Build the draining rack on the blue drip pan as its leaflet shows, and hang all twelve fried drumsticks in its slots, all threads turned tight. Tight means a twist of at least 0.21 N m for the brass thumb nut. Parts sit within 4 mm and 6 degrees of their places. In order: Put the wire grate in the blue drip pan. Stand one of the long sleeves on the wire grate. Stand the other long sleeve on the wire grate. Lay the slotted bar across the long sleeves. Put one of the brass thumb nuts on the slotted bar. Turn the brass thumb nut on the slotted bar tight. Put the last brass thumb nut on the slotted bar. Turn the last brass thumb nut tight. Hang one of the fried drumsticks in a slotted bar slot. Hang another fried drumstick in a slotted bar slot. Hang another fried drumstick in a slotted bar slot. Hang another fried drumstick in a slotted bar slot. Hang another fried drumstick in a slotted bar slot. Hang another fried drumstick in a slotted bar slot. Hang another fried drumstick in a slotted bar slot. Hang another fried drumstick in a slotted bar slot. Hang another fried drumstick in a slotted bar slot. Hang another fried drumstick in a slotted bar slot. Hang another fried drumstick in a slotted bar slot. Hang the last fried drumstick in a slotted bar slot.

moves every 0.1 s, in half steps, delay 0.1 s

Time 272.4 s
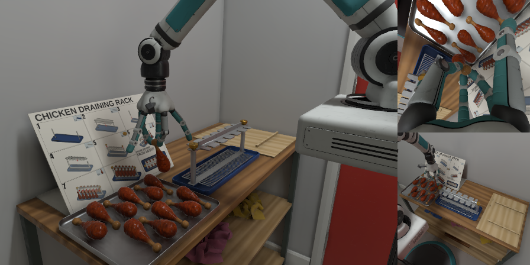C518 R474569455500600499429501570014t500484646i597469642m510514648r493510645l406469643e546440426

R560490604502438501500
R564494602502438501500
R566496602501438498500t500505498m495493496r501499499
R568498600501436498500
R569500599500436500500
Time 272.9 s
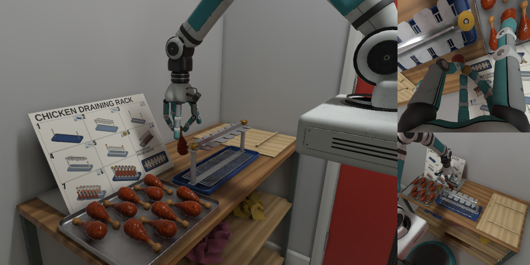C518 R491568483500600499402500518014t500484647i597469642m510514648r492509645l406469643e554438438

R573502597500434500500
R575504593502432501500
R578506593502432501500
R579508591503430500500
R580510590501430498500
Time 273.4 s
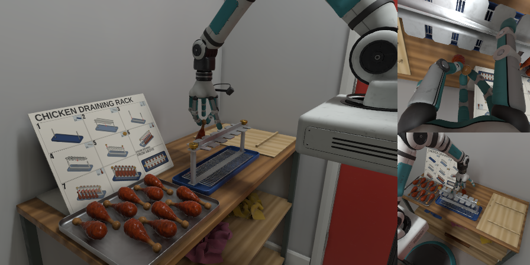C518 R510570507500600500408500461014t500484647i597469642m510514648r492509645l406469643e561440450

R577510587501432498500
R573510582502436501500
R565510563502448501500
R551514535501464498500
R530510513501480498500
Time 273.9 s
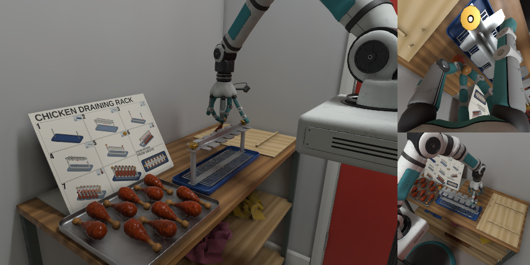C518 R528574526500600499440499420014t500484647i597469642m510514648r492509645l406469643e568444460

R513504502
hold
hold
hold
hold
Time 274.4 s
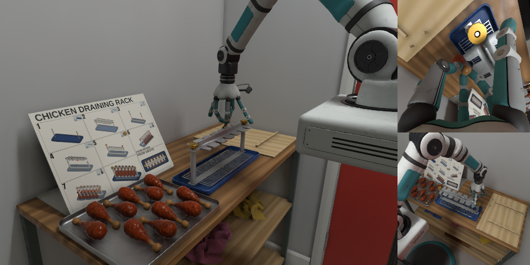C518 R529575527500600500442500418014t500484647i597469642m510514648r492509645l406469643e568445461

hold
R501498496
hold
hold
hold
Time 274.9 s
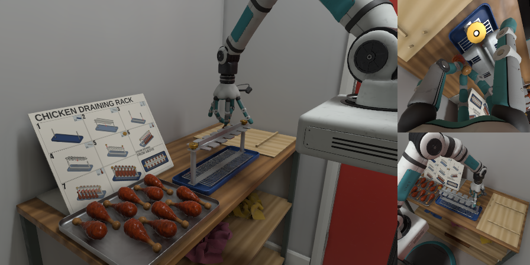C518 R529575526500600500442500419014t500484647i597469642m510514648r492509645l406469643e568444461

R509498494t501504498i505498496m496494496l499500500
R517498488t501503498i506498495r500501500l498500499
R522496484i507498495m497495497l496499498
R521498486t500503499i508497494l495499497
R518504486i508497494r500501501l495498497
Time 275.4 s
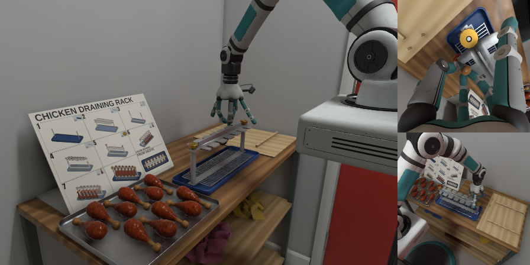C518 R533575523500600500442500419015t500483647i601467639m509513647r492510645l402468641e570442459

R513506490t500503499m498496498l495498497
R509502494i505498496l496499497
R504498498i504499497l497499497
Rl497499498
hold
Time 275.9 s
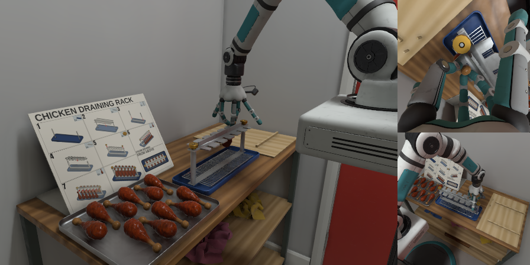C518 R535576522500600500442500419016t500483647i607465635m509514647r492511646l396466637e571442459

Rt500502499m499497499
Rt500501500m500499500l502501501
Rt500499500i499500501m500501500l501501501
Rr499501500l502501501
Rm501501499l501500500
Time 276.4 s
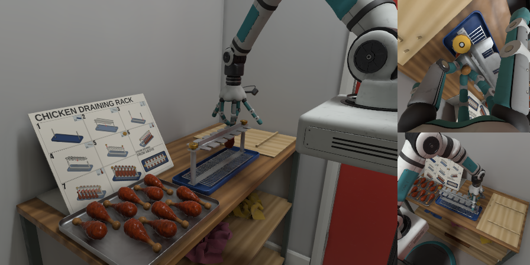C518 R535576522500600500442500419018t500481648i607465635m509515648r492511646l397467638e571442459

Rt500499500r499502500
Rt500497500m502502500r498503500
Rm502502500r498503500
Rl499500499
Ri503499497r498502501l494498496
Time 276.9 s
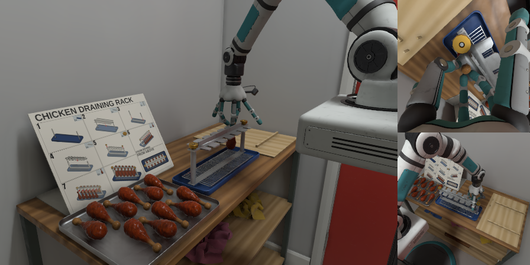C518 R535576522500600500442500419024t500479648i606465635m511517647r490514645l398467637e571442459

R501496498t500501499i505499496r499502501l492497494
R501476498i505498495r499502501l492497494
R499454492500504500500i504499496l494498495
R487452460500524500500m500499500
R472464427500546500500
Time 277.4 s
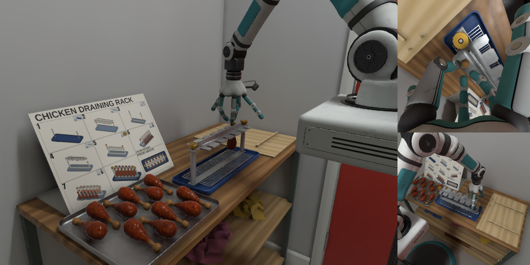C518 R533567517500600500432500427025t500480647i612464630m512517647r489516646l388463630e572437454

R462482404500562500500i501500499
R456496392500572500500
R455502387500576500500
R455504387500576500500
R456504388499574502500
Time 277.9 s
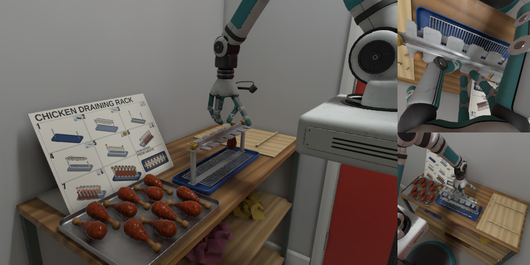C518 R522567490501600501402501479024t500480647i612464629m512516647r488516646l388463630e570430439

R456504388499574502500
R457504391499574502500
R457506393499572502500
R457510393499570502500
R457512393499570502500
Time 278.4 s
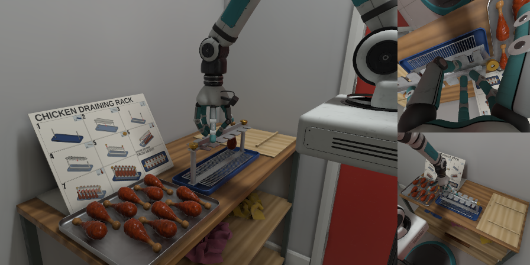C518 R508569456500600501415500552024t500480647i612464629m512516647r488516646l388463630e565427426

R457518393497570500500
R457526393497570500500
R454530394499568502500
R454530394499568502500
R456530392499566502500
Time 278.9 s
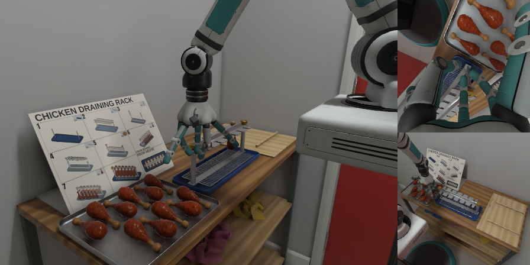C518 R497576429501600501458500591024t500480647i612464629m512516647r488516646l388463630e555431416

R456528392499564502500
R453526393499564502500
R451524391499564502500
R453524393499564502500
R454524394499564502500
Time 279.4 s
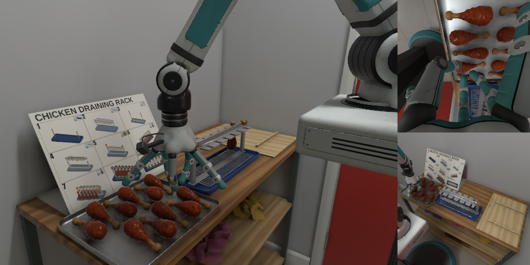C518 R484584399501600501518499598024t500480647i612464629m512516647r488516646l388463630e544438402

R458532402499558502500
R465544417499548502500
R478548449499532502500
R493544480
R500528497
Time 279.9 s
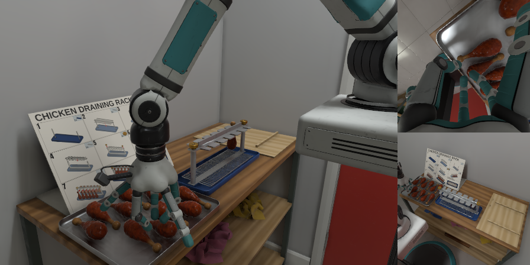C518 R477595381501600501552499585024t500480647i612464629m512516647r488516646l388463630e534449392

R502508501499500502500
R502498501
hold
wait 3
R503498502
hold
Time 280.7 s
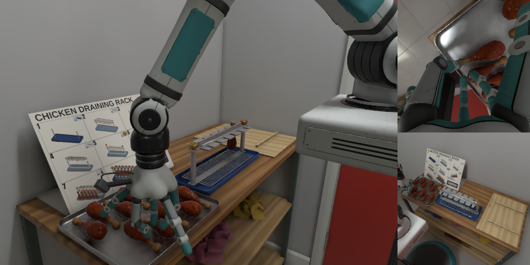C518 R476597381500600500552500585024t500480647i612464629m512516647r488516646l388463630e534450392

hold
hold
R505516496500504500500
R508534496500508500500
R507542498
R504540498
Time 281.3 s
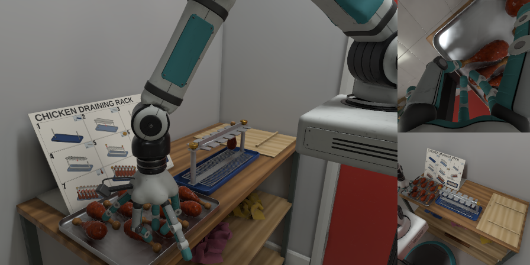C518 R477602381501600500555499584024t500480647i612464629m512516647r488516646l388463630e531454392

R503534500
R502524501
R502512501
R503502500m500501499
hold
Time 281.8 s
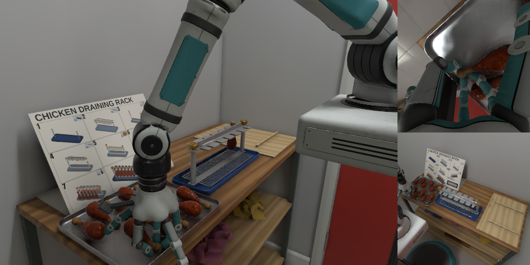C518 R477609381500600500555500584024t500480647i612464629m512516647r488516646l388463630e528458391

hold
hold
Rt500502500m500500501r501499500
Rt500505500m498497501r503496500
hold
Rt500505500m497496500r503496500
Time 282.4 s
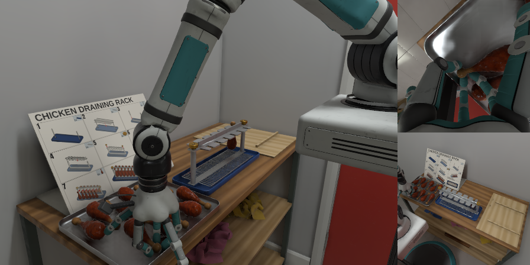C518 R477609380500600500555500584021t500482647i612464629m511516647r490515647l388463630e528458391

Rt500500499m497495499r500500499
Rm497495499
Rt500504498m499499499r502497498
Rt500508497i498500502m498498498r504494498l502501502
Rt500509497i496501504m498497498r504494498l506502505
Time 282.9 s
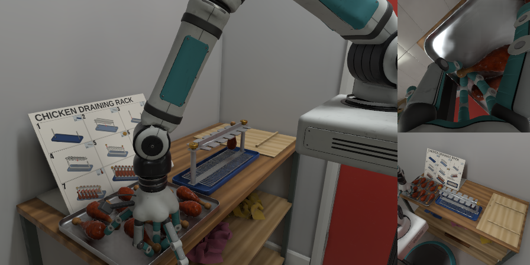C518 R477609380500600500555500584017t500483647i612464629m509513647r491514647l388463630e528458391

Ri494502505m498496498
R502494501i494502505r503493497l506502505
R502476501i494502505l506502505
R500454503i494502505l506502505
R495430506i494502504l506502504
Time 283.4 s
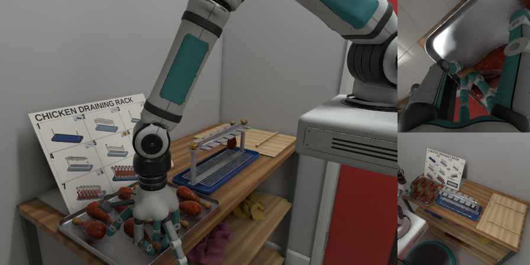C518 R477606381500600500555500584016t500484647i605466636m508513647r491514647l396466636e530455391

R490414513i494502504r502493497l505502504
R486406515i495502504m499496498
R487406518i494502504l504501502
R489406529500492500500i496501502r503493496l500500499
R490410547500480500500i500500499m499499499r503492496
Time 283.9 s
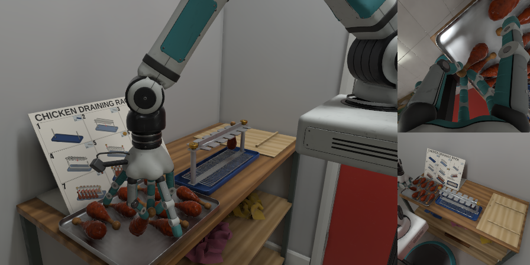C518 R474582385500600500554500584015t500484647i597469642m508510646r490514648l403468642e541441396

R493434577500462500500t500506497i500500499m498499499l502501501
R499462602500446500500i498501501l505502503
R504480612500440500500
R505486614500442500500
R508490616502454501500
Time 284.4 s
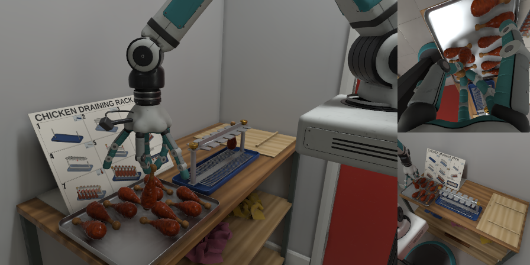C518 R472569409500600499514501599014t500484647i594470643m507509645r490514647l406470643e546436409

R514494615503468500500
R520498614
R522502614500502500500m500500499r505492495
R526504612502520501500
R532506611502534501500
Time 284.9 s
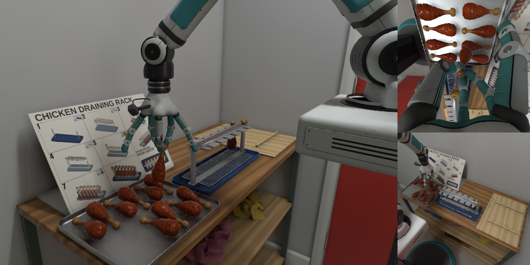C518 R476569441500600499498501600014t500484647i593470643m507509645r490514647l407470643e548437422

R536508609500540500500
R542508608501542498500
R547508605503540500500
R554506602502536501500
R560504600502528501500
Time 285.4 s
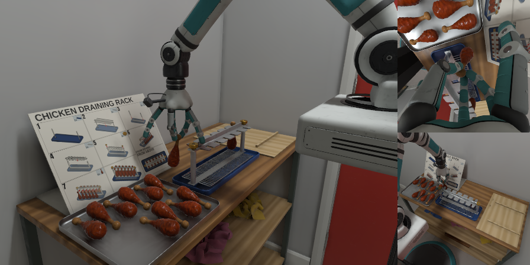C518 R486572471500600500534500594014t500484647i593470643m508510644r491514647l407470643e551439436

R564502598501522498500
R568500593501518498500
R572498591502516501500
R575498591502512501500m500500501
R574498588501510498500
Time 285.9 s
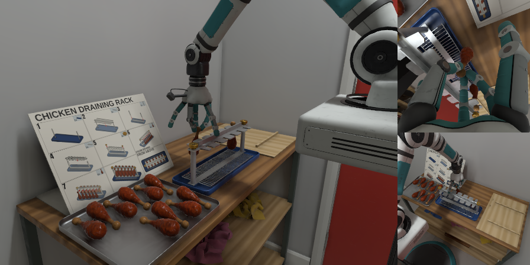C518 R506573500499600500553501585014t500484647i593470643m508510644r491514647l407470643e559440448

R571498583501508498500
R565498573500506500500t500505497m498499499
R554504548500506500500
R540510523
R522506507
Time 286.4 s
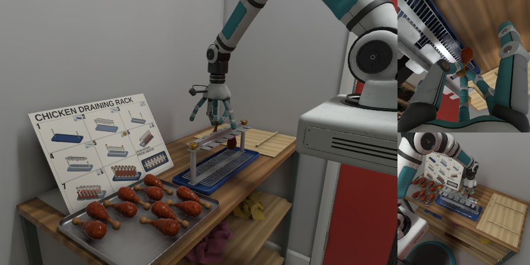C518 R522574516500600499558501582014t500484647i593470643m507509645r491514647l407470643e565442456

hold
R501498498
hold
Rt500506498m500499500
hold
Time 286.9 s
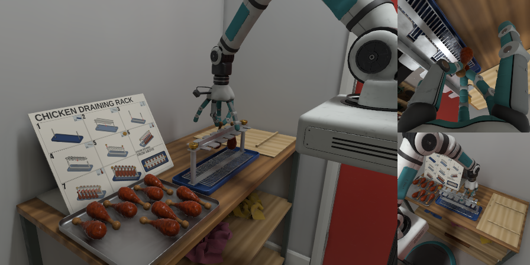C518 R522575517500600500558500582014t500484647i593470643m507509645r491513647l407470643e566442456

hold
R502498497
hold
R501498498
hold
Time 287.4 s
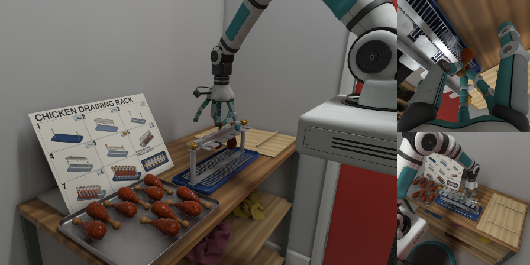C518 R522575516500600500558500582014t500484648i593470643m508509645r491513647l407470643e566442456

hold
R510498493t500505497i501499499m500501500r503493496l499499499
R518496486i503499498r503494497l497499498
R522496484t500504498i505498497l495498497
R521498486i506498497r502495498l495498497
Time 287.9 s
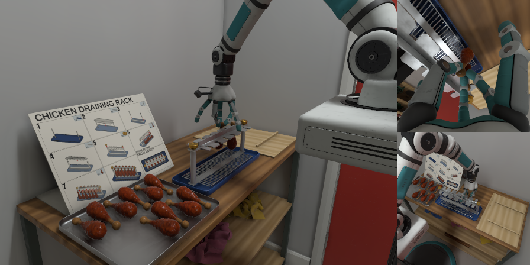C518 R525574515500600500558500582014t500484647i595469642m508510645r491514647l405469642e567440455

R518502489i505498497l495498497
R514506491t500504498i504499497m500501500l495499497
R509504494i504499498l496499497
Ri504499498l496499498
Ri503499498r502495497l497499498
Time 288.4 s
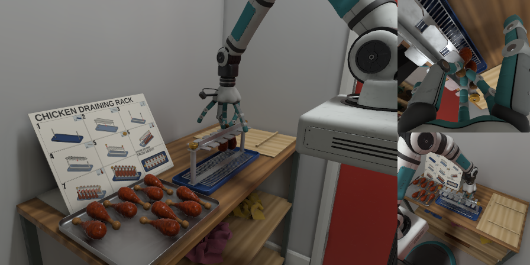C518 R528576512500600500558500582015t500484647i603467638m508510645r490514647l398467638e568439454

Ri503499497r502495498
R501500498t500502499r502497498
Rt500501500i502499498r501499500
Rt500499500i502499499r499500500
Rm501501500r499500500
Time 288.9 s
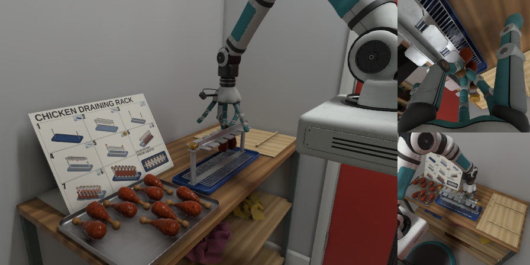C518 R528576512500600500558500582016t500483648i602467639m508511645r490515648l396466637e568439454

Rt500499500r499501500
Rt500499500m501502500
Rt500497500m502503500r498503500
Rt500495499r497504499
hold
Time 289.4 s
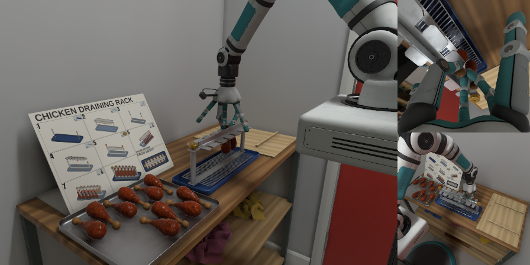C518 R528576512500600500558500582022t500480647i604466637m510513645r489517647l396466636e568439454

Rt500498500i501500499r499502500l499500500
R501494498t500501500i505499496m501501501r500499500l495498496
R501474498i507498494m501502501l494498495
R498456493500502500500i507498494l495498495
R481458466500506500500m501502501l496499497
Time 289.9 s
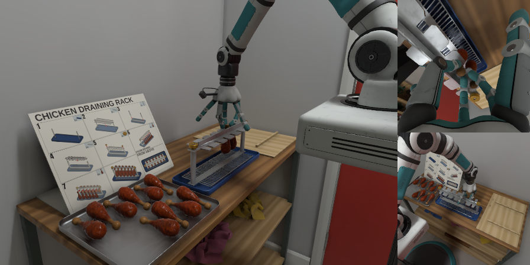C518 R528572512500600500558500582025t500479647i609465633m511515646r488518647l393465634e569437452

R460472433500512500500t500501500i503499497
R445486409500518500500r500499500l496499496
R441496399500522500500l497499497
R440498396500522500500
R442496394500522500500l498499498
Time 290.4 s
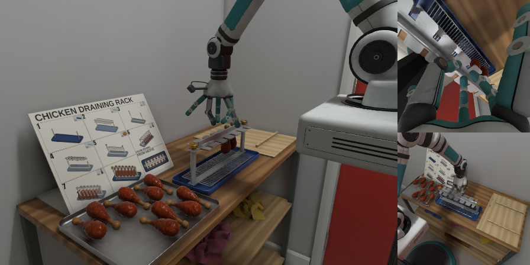C518 R515567491500600500570499572025t500480647i612464629m512516646r488517647l389464630e565432439

R442496394499522502500
R442498397499522502500
R443502395499520502500
R442504394499516502500
R442508397499510502500
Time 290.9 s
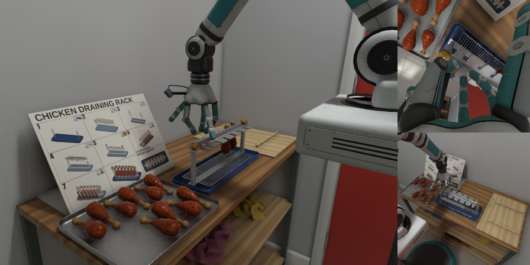C518 R499568461500600501582499557025t500480647i613464629m512516646r488516647l387463629e559431427

R444514398
R444522398497498500500
R445528399499492502500
R447536401499486502500
R448542402499480502500
